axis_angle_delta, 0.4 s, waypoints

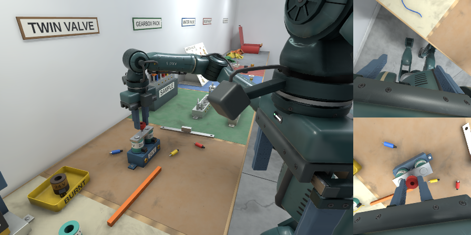R 511 -272 135, 0 -1 -100, -61 -79 1, 26. L 256 133 258, 0 0 -100, 0 -100 0, 110. Base. Camera 377 313 453, 2 -89 -45, -100 -3 0

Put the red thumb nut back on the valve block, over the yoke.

right position: 0.0 0.0 -0.6; rotation: 0.04 0.04 1.00 10.4; gripper: 1.7
left position: 0.0 0.0 0.0
base: 0.0 0.0 0.0
